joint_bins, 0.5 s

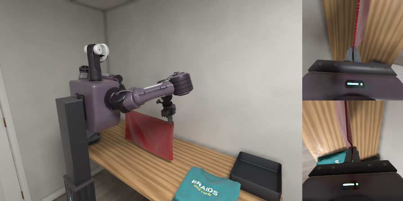R joints 133 62 -128 126 -70 0 -119, 456 -257 364, 30 0 -95, 95 0 30, 3. L joints 131 55 -127 126 -68 1 -112, 457 224 364, 30 0 -95, -95 0 -30, 3. Torso joints 884. Base. Camera -413 -844 779, 73 64 -24, 66 -75 0

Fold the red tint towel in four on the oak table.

122 150 126 154 126 103 132 1 116 147 132 155 124 101 134 1 129 128 128 128
